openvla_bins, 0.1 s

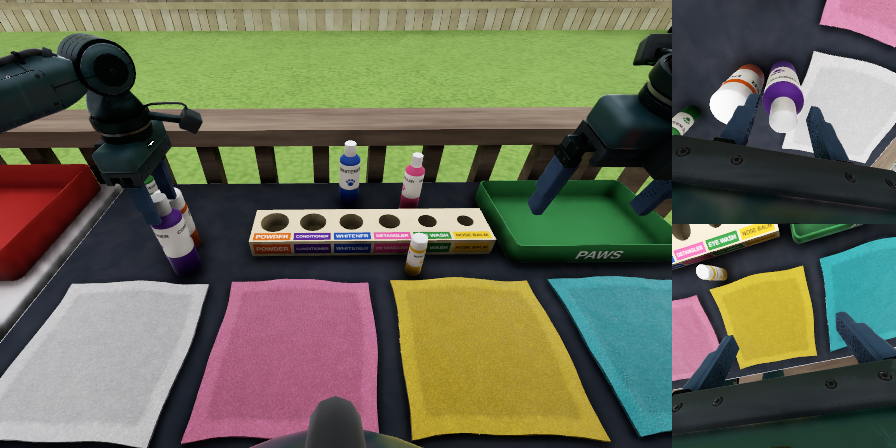R 292 -25 371, 0 62 79, 100 1 -1, 110. L -282 -31 523, 0 75 66, 1 66 -75, 55. Base. Head 0 42. Camera 482, 0 -74 -67

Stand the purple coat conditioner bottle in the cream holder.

128 128 128 128 128 128 255 128 128 128 130 128 128 115 128 128 128 128 128
